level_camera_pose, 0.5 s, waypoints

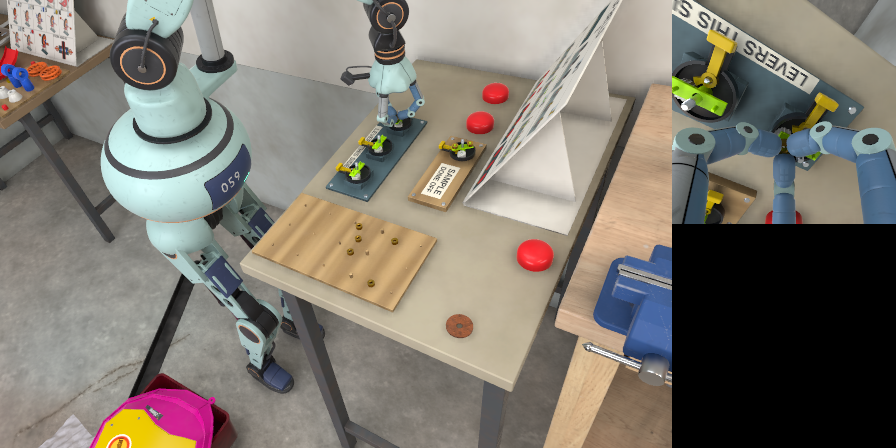R 20 710 962, 0 100 0, 52 0 85, 7, tips 0 -11 131, 10 6 132, -10 6 131. Base. Camera 744, -11 72 68, 99 16 0
R505677490500600500552500585007t500500500i500500500m500500500 B500500500

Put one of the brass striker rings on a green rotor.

R505678490500600500552500585000t500501500i499500500m501500500
